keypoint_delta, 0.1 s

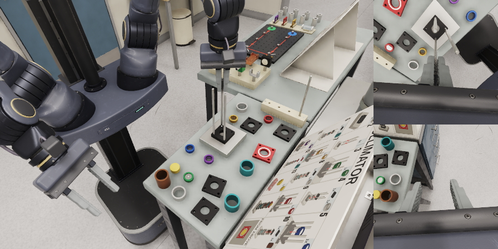R -214 453 243, 57 77 -30, -46 0 -89, 48. L 58 431 553, 0 100 0, -100 0 7, 5. Base. Camera 630, -7 72 69, 100 9 0

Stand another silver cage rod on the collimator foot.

R500500500 L500503500505499500496499500 B500500500
